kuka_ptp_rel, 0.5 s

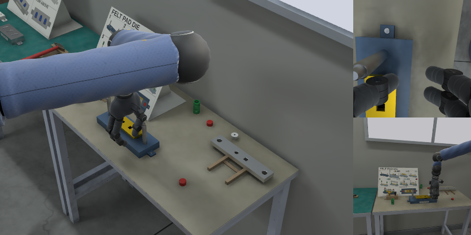R joints 91 48 -115 104 -66 -6 -10, 710 -325 72, 1 -1 -100, -91 41 -1, 34, tips 0 -29 177, 15 27 178, -15 27 178. Torso joints 811. Base. Camera -422 -1036 1221, 71 33 -63, 42 -91 0

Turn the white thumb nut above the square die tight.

PTP_REL {A1 0.82, A2 -3.39, A3 -0.32, A4 -5.38, A5 0.37, A6 2.88, A7 -1.56}
GRIP(33.5)
SET_thumb({thumb_x 0.0, thumb_y -2.2, thumb_z 0.4})
SET_torso({t1 -5.7})
